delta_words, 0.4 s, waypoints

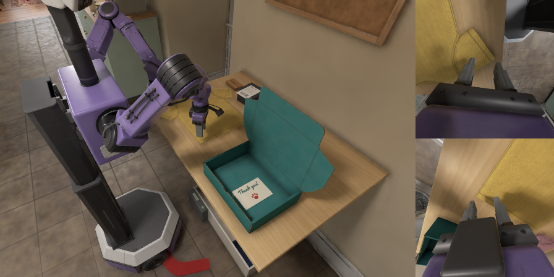R -33 729 782, 0 100 0, 23 0 97, 42. L -241 727 970, 0 100 0, -96 0 -29, 44. Base. Camera 795, 0 71 71, 100 0 0

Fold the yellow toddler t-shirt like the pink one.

R left 1 down 44 away 2 tipaway 0 L left 5 down 47 near 1 close 3 B500500500
